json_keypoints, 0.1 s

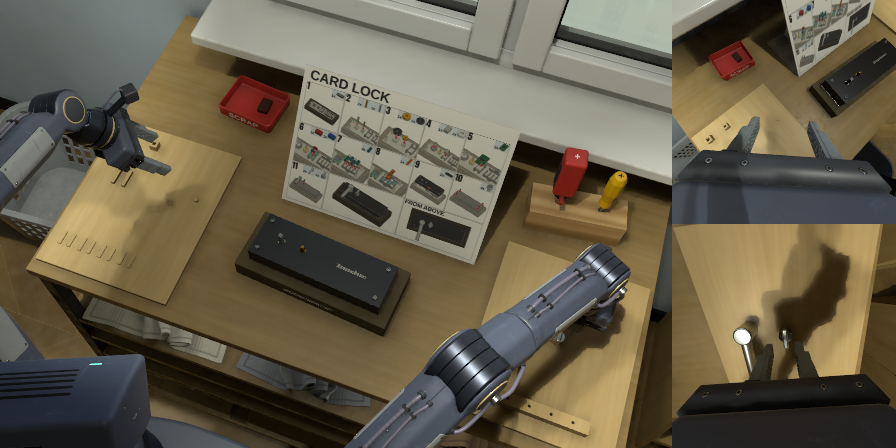R 577 -502 80, -1 0 -100, -2 -100 0, 30. L 567 292 229, 40 -40 -82, -71 -71 0, 68. Base. Camera -81 -298 1413, 46 17 -87, 36 -93 1
{"right": {"points": [577.9, -501.4, 199.7, 577.9, -477.0, 79.6, 576.7, -526.8, 79.8]}, "left": {"points": [518.8, 339.7, 328.0, 535.6, 260.7, 228.8, 598.3, 323.1, 229.1]}, "base": [0.0, 0.0, 0.000]}

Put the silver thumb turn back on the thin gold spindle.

{"right": {"points": [578.1, -504.8, 176.5, 579.2, -479.8, 56.5, 578.3, -529.7, 56.5]}, "left": {"points": [519.1, 339.6, 327.8, 535.9, 260.5, 228.7, 598.6, 322.9, 228.9]}}
